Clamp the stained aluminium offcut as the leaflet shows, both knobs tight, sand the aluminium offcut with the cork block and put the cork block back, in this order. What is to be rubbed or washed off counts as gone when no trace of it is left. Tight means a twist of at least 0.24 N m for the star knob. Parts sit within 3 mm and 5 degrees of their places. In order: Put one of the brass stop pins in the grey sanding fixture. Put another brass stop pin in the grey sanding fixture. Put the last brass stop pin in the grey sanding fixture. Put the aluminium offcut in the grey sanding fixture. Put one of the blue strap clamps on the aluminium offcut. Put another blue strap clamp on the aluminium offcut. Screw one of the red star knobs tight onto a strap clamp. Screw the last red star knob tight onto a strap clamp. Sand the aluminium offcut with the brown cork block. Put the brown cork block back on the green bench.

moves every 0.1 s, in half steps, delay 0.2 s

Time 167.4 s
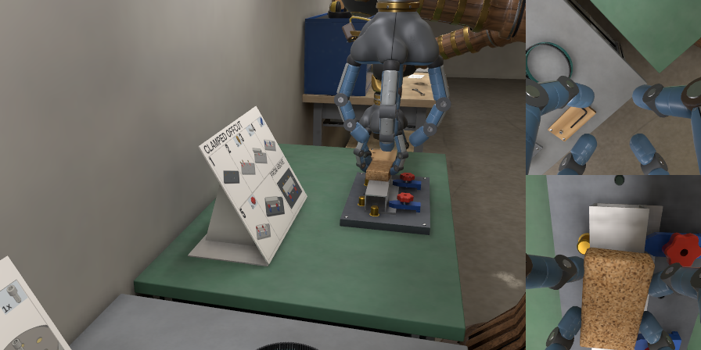C520 R581626605500600499552499415072t500453675i539517674m504545676r457488675e615565707 L550558450500600500528500596060t500540679i540500679m500460679r461500679e558506551

R474504391e444496396
R478504398e452496401
R488504434
R497504477
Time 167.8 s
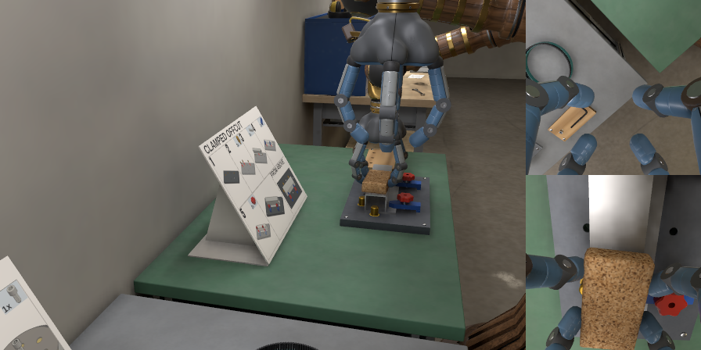C520 R576626585500600499552499415072t500453675i539517674m504545676r457488675e603563686 L550558450500600500528500596060t500540679i540500679m500460679r461500679e558506551

hold
R503506502
R503502499
R500484496
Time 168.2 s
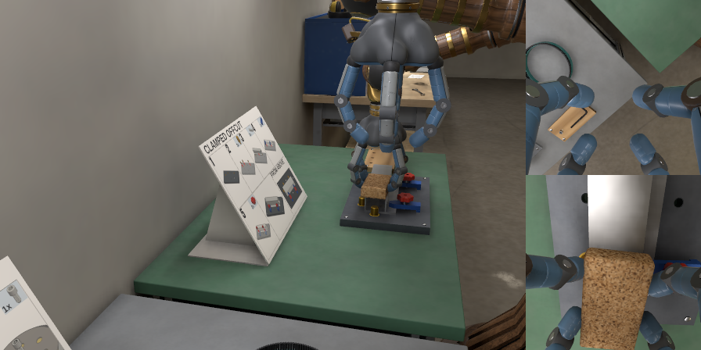C520 R575626582500600499553499415072t500453675i539517674m504545676r456488675e602563683 L550558450500600500528500596060t500540679i540500679m500460679r461500679e558506551

R497466486503502499500
R489462461502508501500
R480474432500514500500
R473486414500518500500
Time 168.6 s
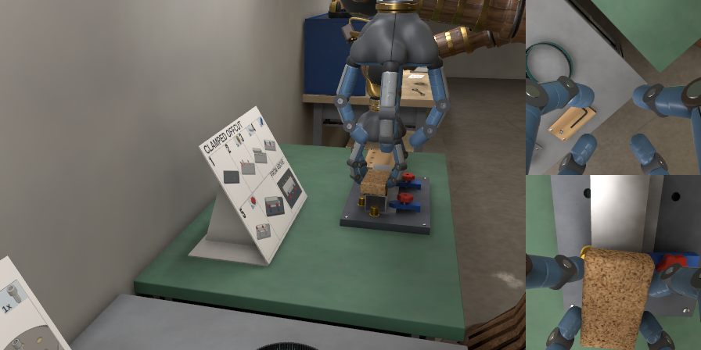C520 R573620578500600500550500414072t500453675i539517674m504545676r456488675e599561679 L550558450500600500528500596060t500540679i540500679m500460679r461500679e558506551

R470496407500520500500e476486404
R469504404499520502500e482488403
R469510404498520503500e487492401
R469518404498520503500e493496400
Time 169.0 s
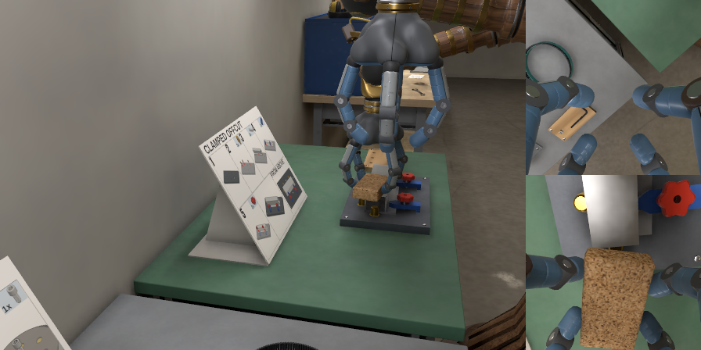C520 R565620555501600500536500407072t500453675i539517674m504545676r456488675e594558658 L550558449500600500528500596060t500540679i540500679m500460679r461500679e558506551

R470522407499520502500e499498397
R471528408499520502500e506500396
R471534408498520503500e513500398
R470538410497518505500e518500396
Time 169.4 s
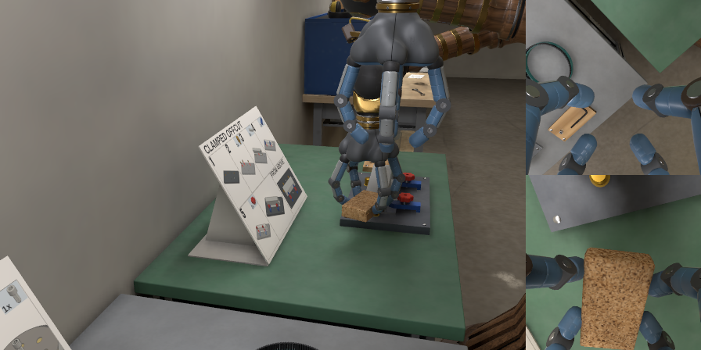C520 R559624537501600501523501403072t500453675i539517674m504545676r456488675e593557635 L550558450500600500528500596060t500540679i540500679m500460679r461500679e558506552

R472536415498518503500e524498398
R479530434498514503500e522496413
R486520454498510503500
R492508479
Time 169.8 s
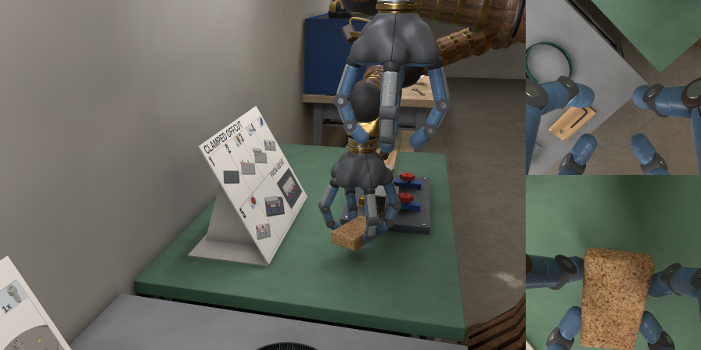C520 R553633519501600501510501401072t500453675i539517674m504545676r456488675e597556613 L550558449500600500528500596060t500540679i540500679m500460679r461500679e558506552

hold
R501498503498500503500
hold
hold
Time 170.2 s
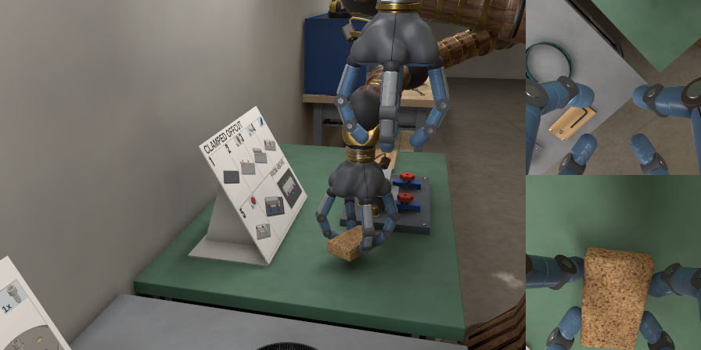C520 R551634516500600500508500400072t500453675i539517674m504545676r456488675e598556610 L550558450500600500528500596060t500540679i540500679m500460679r461500679e558506552

hold
hold
R502498501
hold
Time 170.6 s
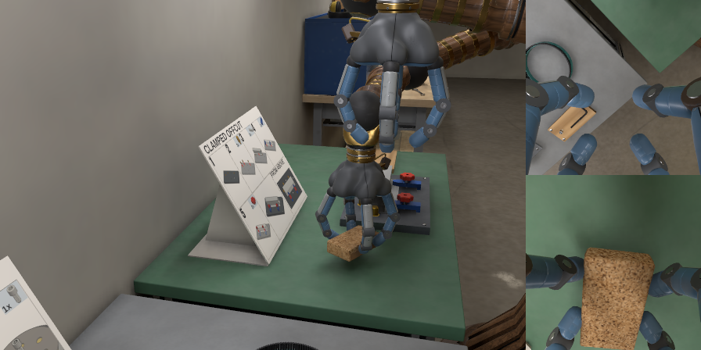C520 R551634516500600500508500400072t500453675i539517674m504545676r456488675e598556610 L550558450500600500528500596060t500540679i540500679m500460679r461500679e558506552

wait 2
R505516503500496500500i479461489m478466482
R505534503500490500500
R505534503500490500500
R505522503
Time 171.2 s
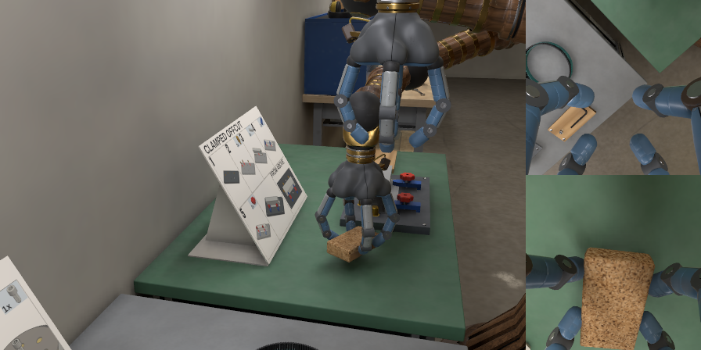C520 R551637516500600500510500401072t500453675i539517674m504545676r456488675e599558609 L550558450500600500528500596060t500540679i540500679m500460679r461500679e558506552

R503516502499498502500
R503512502
R503506502
hold
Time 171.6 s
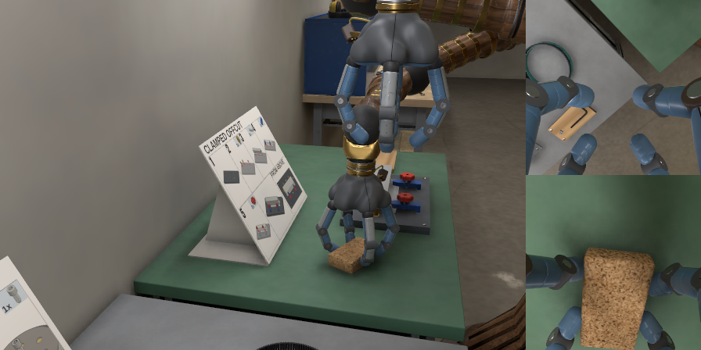C520 R552642516500600500514500401072t500453675i539517674m504545676r456488675e600560609 L550558449500600500528500596060t500540679i540500679m500460679r461500679e558506552

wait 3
R503500502
hold
hold
R503498502t500521491i480475492m486472487r529520487
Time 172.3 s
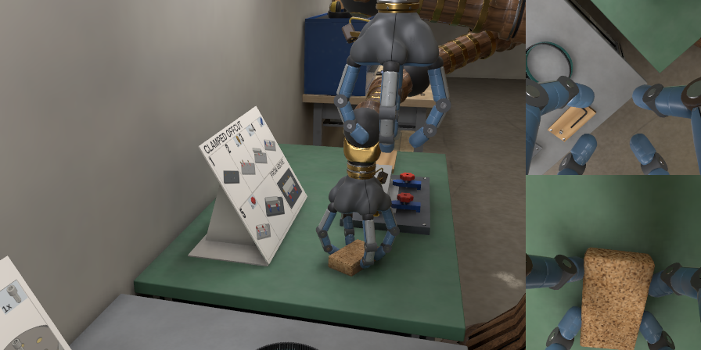C520 R552643516499600499514499401072t500453675i539517674m504545676r456488675e600560609 L550558450500600500528500596060t500540679i540500679m500460679r461500679e558506552

R503496502t500507498i493493499m496491498r509509498
Rt500499500i501500500m499500500r499500500
Rt500499500m499501500
R503498502t500499500i501499500m498501500r498500500
R503494502t500498500i502498500m498502500r498501500
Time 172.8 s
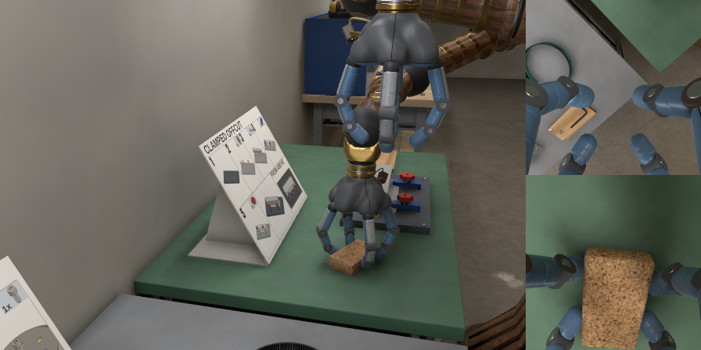C520 R552643516499600499514500401075t500451676i541519674m505546676r456487675e600560609 L550558449500600500528500596060t500540679i540500679m500460679r461500679e558506552

R503476502t500494500i508496501m497507500r491504501
R501456503t500484502i522492503m496516502r482508503
R502440501t500484502i522487503m496516502r482511503
R503434502t500492502i514488503m498510502r490508502e489466498
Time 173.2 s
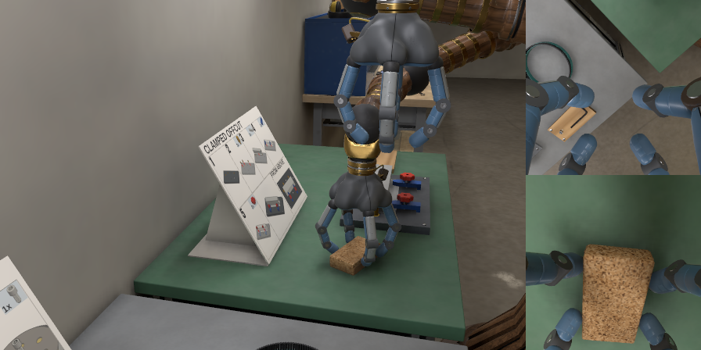C520 R552637516499600500514500401098t500440677i555513677m502557677r443492677e599559610 L550558449500600500528500596060t500540679i540500679m500460679r461500679e558506552

R503432502t500500501i505491502r497505501e489464498
R501434503e491466495
R503442502i500497500r500502500
R502452501r500501500
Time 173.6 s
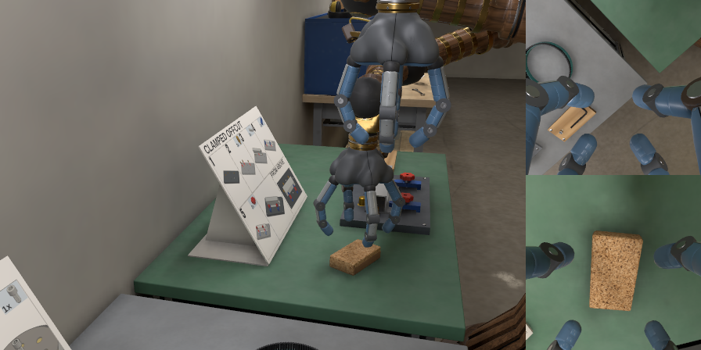C520 R552624517499600500514500401108t500436678i564502679m500564679r436499679e596552612 L550558450500600500528500596060t500540679i540500679m500460679r461500679e558506552

R503474502
hold
hold
hold
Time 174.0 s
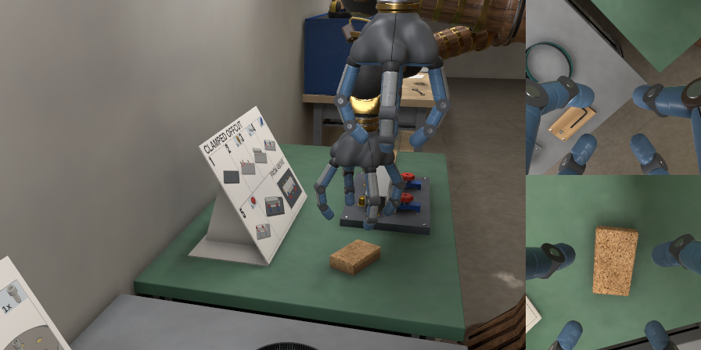C520 R552618517499600500514500401108t500436679i564500679m500564679r436500679e596549612 L550558450500600500528500596060t500540679i540500679m500460679r461500679e558506552

hold
hold
hold
hold
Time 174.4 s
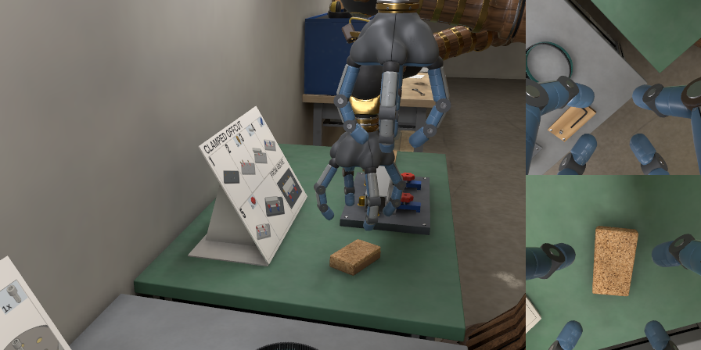C520 R552618517500600500514500401108t500436679i564500679m500564679r436500679e596549612 L550558450500600500528500596060t500540679i540500679m500460679r461500679e558506552

hold
hold
hold
hold
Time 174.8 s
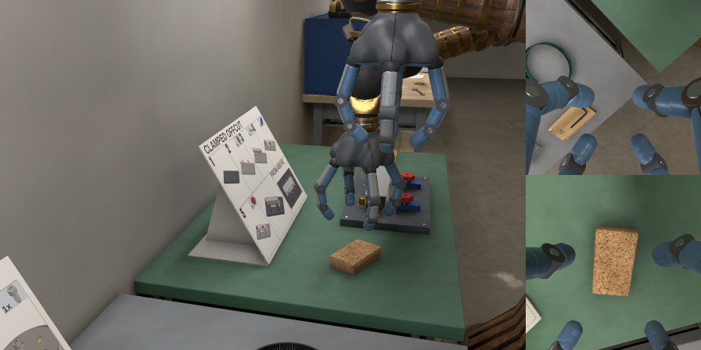C520 R552618517500600500514500401108t500436679i564500679m500564679r436500679e596549612 L550558450500600500528500596060t500540679i540500679m500460679r461500679e558506552

done
